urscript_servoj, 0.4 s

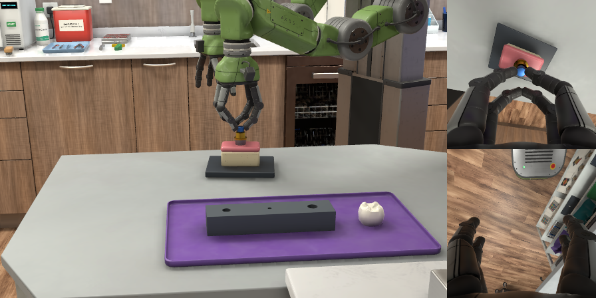R joints -9 -58 94 77 120 148 39, 357 -153 108, 0 0 -100, 0 100 0, 126, tips 18 -74 147, 18 74 147, -18 74 147, -18 -74 147. L joints 1 -21 81 53 61 -149 -131, 480 204 107, 0 0 -100, 98 -20 0, 10, tips 18 12 146, 18 -14 146, -18 -4 144, -18 7 144. Torso joints 773. Base. Camera 1073 1292 449, -43 -85 -31, -89 46 -1
servoj([-0.1610, -1.0171, 1.6387, 1.3447, 2.0914, 2.5836, 0.6816]) # right
rq_move(0) # right
set_thumb([0.018, -0.074, 0.147]) # right
set_index([0.018, 0.074, 0.147]) # right
set_middle([-0.018, 0.074, 0.147]) # right
set_ring([-0.018, -0.074, 0.147]) # right
servoj([0.0169, -0.3648, 1.4142, 0.9309, 1.0688, -2.6057, -2.2920]) # left
rq_move(236) # left
set_thumb([0.018, 0.012, 0.146]) # left
set_index([0.018, -0.014, 0.146]) # left
set_middle([-0.018, -0.004, 0.144]) # left
set_ring([-0.018, 0.007, 0.144]) # left
set_torso([0.773])
set_base([0.000, 0.000, 0.0000])

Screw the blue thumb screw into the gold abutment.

servoj([-0.1603, -1.0182, 1.6456, 1.3403, 2.0881, 2.5877, 0.6776]) # right
servoj([0.0287, -0.3736, 1.3497, 1.0459, 1.1638, -2.7168, -2.8533]) # left
rq_move(255) # left
set_thumb([0.018, -0.004, 0.139]) # left
set_index([0.018, 0.009, 0.135]) # left
set_middle([-0.018, 0.011, 0.135]) # left
set_ring([-0.018, -0.009, 0.136]) # left
set_torso([0.772])
set_base([0.000, 0.000, -0.0001])
